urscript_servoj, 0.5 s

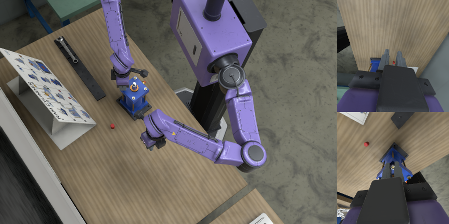R joints 117 13 58 107 -49 -71 121, 406 4 176, 0 0 -100, -34 -94 0, 12. L joints 72 80 118 125 -44 -124 -173, 401 320 261, 0 0 -100, 98 17 0, 22. Torso joints 826. Base. Camera 667 755 1688, -24 -34 -91, -91 40 9
servoj([2.0483, 0.2187, 1.0210, 1.8676, -0.8560, -1.2372, 2.1094]) # right
rq_move(222) # right
servoj([1.2483, 1.4046, 2.0606, 2.1846, -0.7640, -2.1654, -3.0117]) # left
rq_move(195) # left
set_torso([0.826])
set_base([0.000, 0.000, 0.0000])

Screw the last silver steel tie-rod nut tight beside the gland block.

servoj([2.1428, 0.1517, 0.9288, 1.8668, -0.7801, -1.1208, 2.6390]) # right
rq_move(255) # right
servoj([1.2472, 1.4045, 2.0602, 2.1839, -0.7661, -2.1634, -3.0136]) # left
set_base([0.000, 0.000, 0.0002])
